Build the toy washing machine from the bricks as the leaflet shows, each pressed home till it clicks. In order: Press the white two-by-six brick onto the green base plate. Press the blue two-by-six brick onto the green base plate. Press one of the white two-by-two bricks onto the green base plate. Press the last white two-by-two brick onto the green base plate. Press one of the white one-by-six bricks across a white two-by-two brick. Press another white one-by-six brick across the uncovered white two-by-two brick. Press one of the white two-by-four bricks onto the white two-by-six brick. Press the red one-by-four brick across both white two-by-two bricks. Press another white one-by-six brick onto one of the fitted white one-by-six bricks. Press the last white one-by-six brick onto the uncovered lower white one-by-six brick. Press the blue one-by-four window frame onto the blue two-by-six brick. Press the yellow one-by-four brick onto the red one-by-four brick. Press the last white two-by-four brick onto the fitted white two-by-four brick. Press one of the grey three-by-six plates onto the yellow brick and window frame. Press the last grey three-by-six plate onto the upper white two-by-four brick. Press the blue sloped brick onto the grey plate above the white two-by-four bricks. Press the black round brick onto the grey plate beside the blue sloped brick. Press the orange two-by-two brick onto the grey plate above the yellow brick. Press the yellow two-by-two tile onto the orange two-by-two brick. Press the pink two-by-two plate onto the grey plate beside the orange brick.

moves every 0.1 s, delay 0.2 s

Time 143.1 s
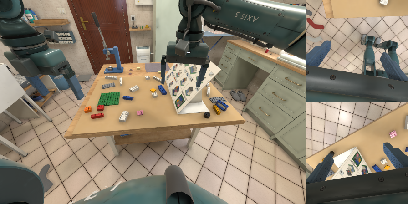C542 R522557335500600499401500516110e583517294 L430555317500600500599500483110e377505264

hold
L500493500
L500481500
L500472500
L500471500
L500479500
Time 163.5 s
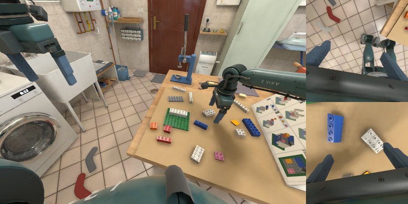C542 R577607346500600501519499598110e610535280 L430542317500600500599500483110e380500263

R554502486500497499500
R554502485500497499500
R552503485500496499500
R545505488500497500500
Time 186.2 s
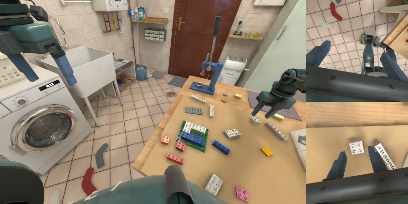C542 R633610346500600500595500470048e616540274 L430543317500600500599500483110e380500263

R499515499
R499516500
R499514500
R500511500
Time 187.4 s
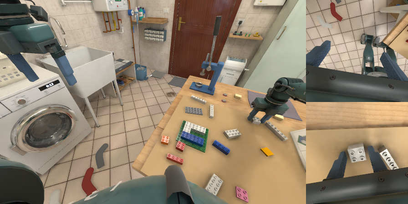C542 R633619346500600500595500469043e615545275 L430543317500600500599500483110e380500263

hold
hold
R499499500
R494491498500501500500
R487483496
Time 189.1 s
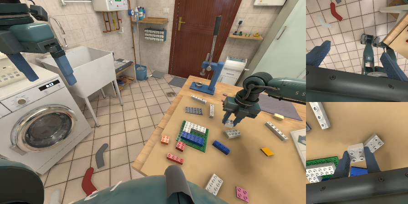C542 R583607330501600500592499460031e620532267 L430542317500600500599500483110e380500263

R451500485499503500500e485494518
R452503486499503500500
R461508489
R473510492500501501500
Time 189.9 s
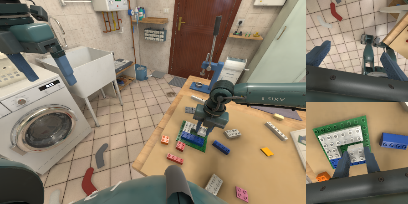C542 R552610321500600499589499455031e610530279 L430542317500600500599500483110e380500263

hold
R501501499
R503502499
R502505499
R501507500
R500506500
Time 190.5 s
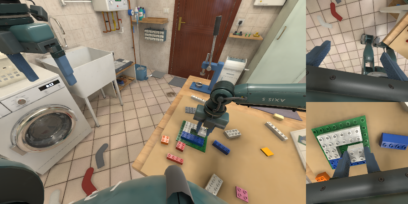C542 R553610321500600499589499455031e611531279 L430542317500600500599500483110e380500263

R500504500
R500503500
R500503500
R500502500
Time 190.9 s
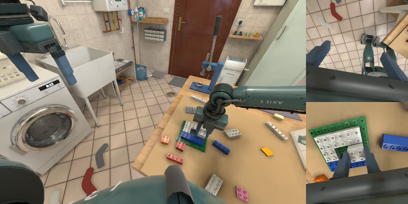C542 R553612321500600499589499455031e611532279 L430542317500600500599500483110e380500263

hold
hold
R500504500
R500508500
R500508500
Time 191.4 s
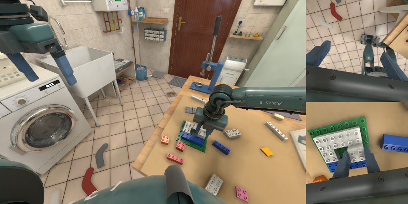C542 R553613321500600499589499455031e611532279 L430542317500600500599500483110e380500263

R500505500
R500503500
R500503500
R500505500
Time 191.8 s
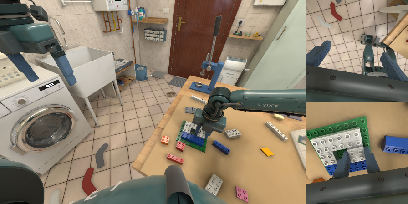C542 R553616321500600499589499455031e610534280 L430542317500600500599500483110e380500263

R500508500
R500512500
R500515500
R500514500
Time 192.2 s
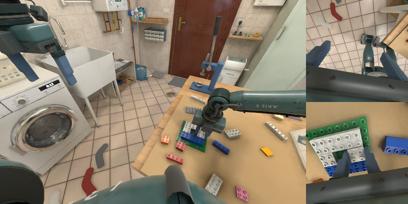C542 R553617321500600499589499455031e610534281 L430542317500600500599500483110e380500263

hold
hold
R500507500500500501500
R500501500500500501510
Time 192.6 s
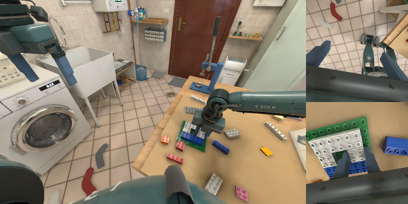C541 R553618321501600500589499455031e610535281 L430543317500600500599500483110e380500263

R500499500500500501508
hold
hold
R500498500
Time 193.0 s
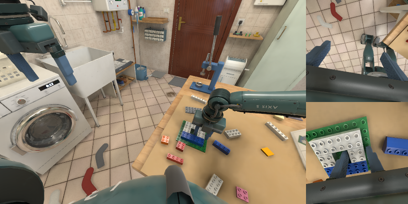C542 R553617321500600500589500455041e610535280 L430542317500600500599500483110e380500263

R500488501e501490498
R503477504500500500493
R512475517500499499500
R522481531500498500500
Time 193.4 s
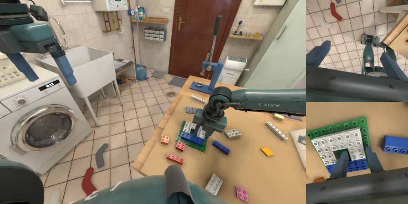C542 R553614321500600500589500455034e610534280 L430542317500600500599500483110e380500262

R528489540500497500500
R531496543
R530500544500498500500
R530502543500497500500
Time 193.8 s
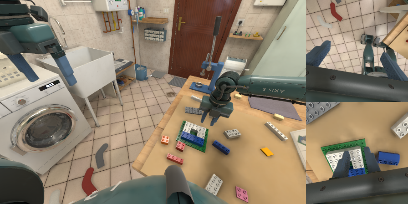C542 R562607334500600500591500458032e610531279 L430543317500600500599500483110e380500263

R530503543501497499500
R530504542501497499500
R525506535
R518507526
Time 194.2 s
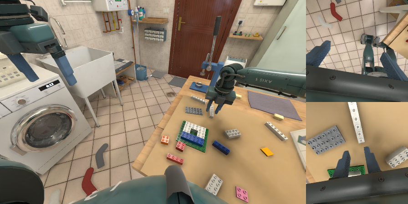C542 R575608353500600500592500461032e605535284 L430543317500600500599500483110e380500263

R510505514
R503502505500499500500
hold
hold
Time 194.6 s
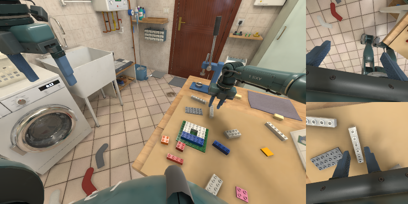C542 R581610362500600500593500463032e598539290 L430543317500600500599500483110e380500263

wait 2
R500505500
R500510499
R500515499
R500516500
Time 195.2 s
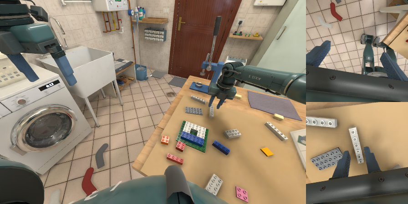C542 R581610362500600500593500463032e598540290 L430543317500600500599500483110e380500263

R499515500
R500512500
R500508500
R500505500
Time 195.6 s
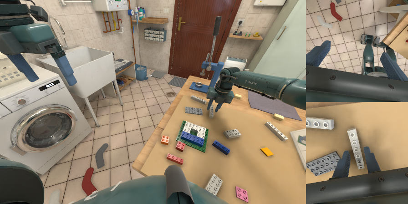C542 R581617362500600500593500463032e597543291 L430543317500600500599500483110e380500263

hold
hold
R501500500500500500469
hold
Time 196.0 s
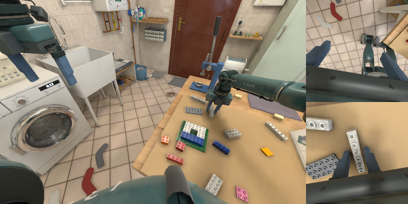C542 R581619362500600500593500463032e597544291 L430543317500600500599500483110e380500263

hold
hold
hold
hold
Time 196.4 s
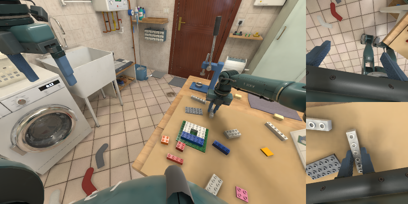C542 R581619362500600500593500463015e597544291 L430543317500600500599500483110e380500263

R499498500
R498487499
R494476496
R481474486500501500500e509477494
R466479476500502499500e510477492
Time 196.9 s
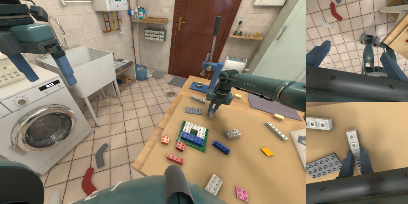C542 R581617362500600500593500463015e598543290 L430543317500600500599500483110e380500263

R459485470500503499500
R456490468499503500500
R456494467499502501500
R455496468499502501500
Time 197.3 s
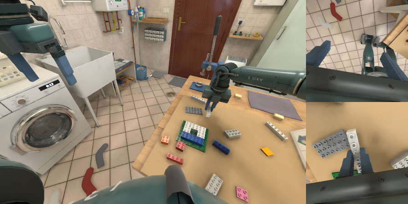C542 R569608353501600500592499461015e602534287 L430542317500600500599500483110e380500263

R456498468500502500500
R457499469500502500500
R462503473500502500500
R469507478499502501500
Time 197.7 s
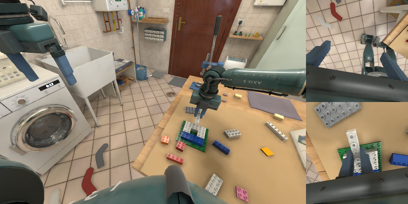C542 R551606339501600500591499458015e601530287 L430542317500600500599500483110e380500263

R480511485
R489513492500501500500
R496509497
R499503499500500500500
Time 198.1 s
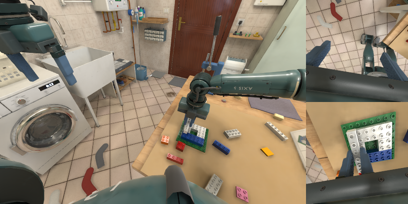C542 R538608330501600499590499456015e597530290 L430542317500600500599500483110e380500263

R500500500
hold
hold
R501501500
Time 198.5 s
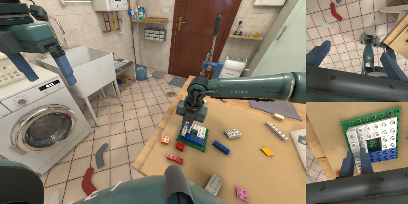C542 R537611329501600500589499455015e597531290 L430542317500600500599500483110e380500263

R501502500
R501503500
R500504500
R500508500
R500510500
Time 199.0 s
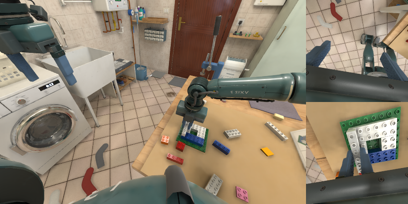C542 R537611329501600499589499455015e597532290 L430542317500600500599500483110e380500263

R500510500
R500510500500500500500
Re498499501
hold
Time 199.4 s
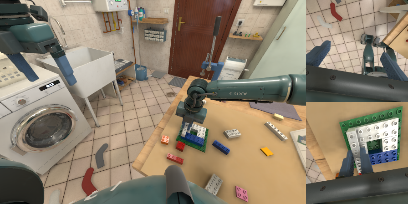C542 R537613329501600500589499455015e597533291 L430542317500600500599500483110e380500263

hold
R500512500
R500514500
R500508500
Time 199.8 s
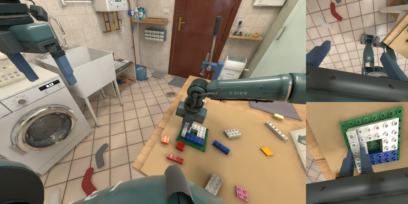C542 R537612329501600500589499455015e596531291 L430542317500600500599500483110e380500263

R500501500500500500510
R500499500500500500508
hold
hold
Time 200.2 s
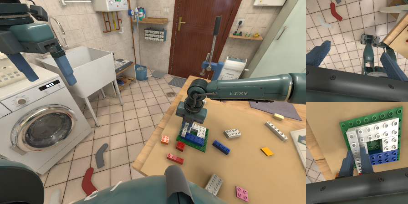C542 R537613329501600500589499455020e596531291 L430542317500600500599500483110e380500263

R500498500
R501488500
R506477500500499500509
R523477500500496500500
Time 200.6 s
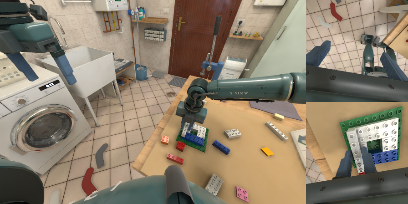C542 R537612329501600500589499455023e596531290 L430542317500600500599500483110e380500263

R541485499500494500500
R551493499500492500500
R553497499500492500500
R554499499500492500500
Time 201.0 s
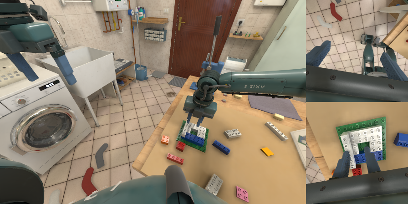C542 R546604329501600500591500459032e604528285 L430542317500600500599500483110e380500263

R554501500500492500500
R554502500500491499500e521502474
R553503499499491499500e517502477
R553502499500492500500e517504475
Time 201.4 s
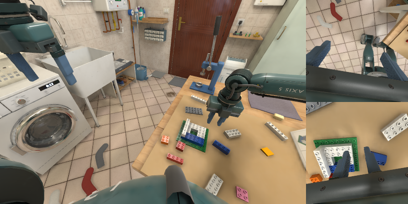C542 R568603329500600500596500471032e616529273 L430542317500600500599500483110e380500263

R553503499500492500500e515505476
R554504499500492499500
R553504499500492499500
R553504499500492500500
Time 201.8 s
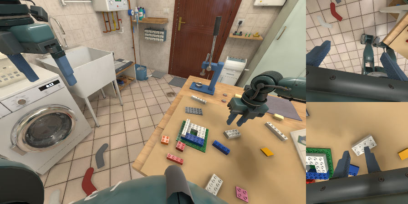C542 R591605328500600500598500483032e623531262 L430543317500600500599500483110e380500263

R553503499500491500500
R553504500500491499500
R553505500500492499500
R553505499500492500500
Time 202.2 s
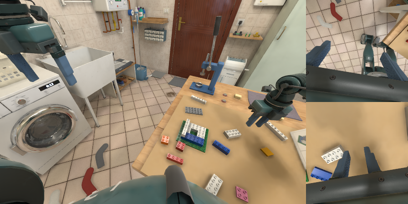C542 R613606328499600500600501495032e627534255 L430543317500600500599500483110e380500263

R552505499500492500500
R543506499500493499500
R532506500500494499500
R517504500
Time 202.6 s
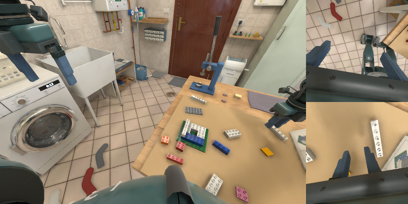C542 R636608328499600500600501506032e628537254 L430542317500600500599500483110e380500263

hold
hold
hold
R503501503
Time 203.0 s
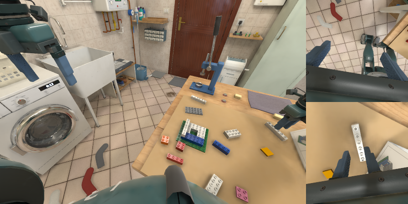C542 R644610328500600500599500512032e627539256 L430543317500600500599500483110e380500263

R506503505
R504507504
R502511501e498502506
R500513500e499503505
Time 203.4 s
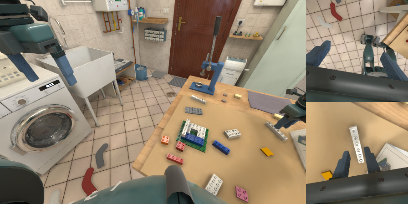C542 R646611329500600500599500512032e626539257 L430543317500600500599500483110e380500263

R500513500e499504504
R500513500
R500511500
R500507500
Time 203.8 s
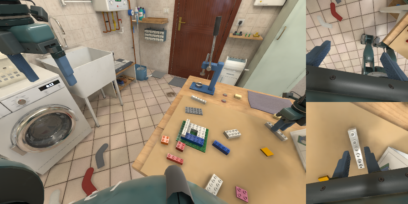C542 R646616329500600500599500512032e626540259 L430543317500600500599500483110e380500263

R500504500
hold
R500501500
R500500500499500500468
